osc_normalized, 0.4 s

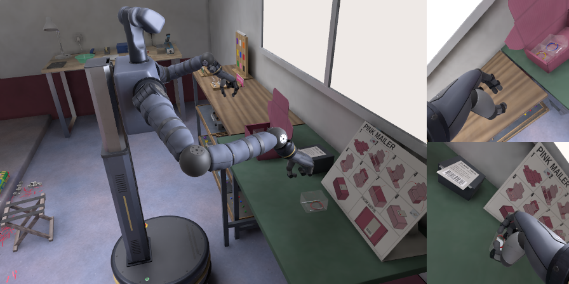R 568 -421 876, 1 0 -100, 100 -1 1, 9, tips 17 30 107, 18 64 108, 6 44 75, -10 40 66, -21 39 59. L 495 290 972, 0 0 -100, -99 16 0, 29, tips 15 -24 124, 23 -69 125, 7 -69 125, -10 -40 66, -22 -39 59. Base. Camera 55 -1359 1601, 18 86 -47, 97 -23 -6

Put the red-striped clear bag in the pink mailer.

[0.015, -0.329, -0.138, 0.000, 0.007, 0.054, 0.82, 0.000, 0.000, 0.000, 0.000, 0.000, 0.000, 0.000, 0.000, 0.000, 0.000, 0.000, 0.000, 0.000, 0.000, 0.000, 0.000, 0.000, 0.000, 0.000, 0.000, 0.000, 0.39, 0.000, 0.000, 0.000, 0.000, 0.000, 0.000, 0.000, 0.000, 0.000, 0.000, 0.000, 0.000, 0.000, 0.000, 0.000, 0.000, 0.000, 0.000]
